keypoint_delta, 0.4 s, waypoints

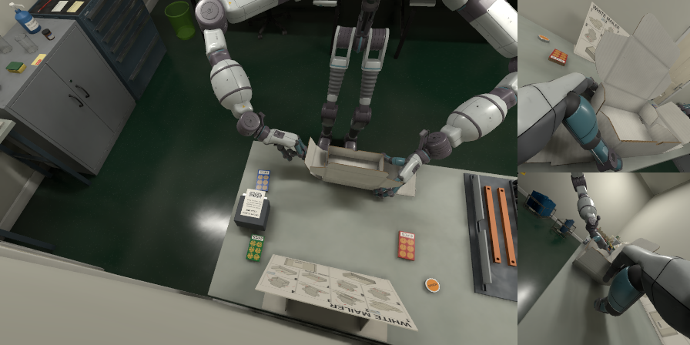R 40 1020 605, 34 90 -28, 88 -41 -25, 26, tips 22 26 153, 22 91 155, 9 54 93. L 363 1065 529, -88 44 19, 21 0 98, 119, tips 22 26 144, 30 -144 144, 6 -143 146. Base. Camera 1094, -10 88 47, 99 12 0

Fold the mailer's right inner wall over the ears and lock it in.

R555472489496503501504499498t500500500i500500500m500500500 L500500501t499500500i500503501m500500500 B500500500
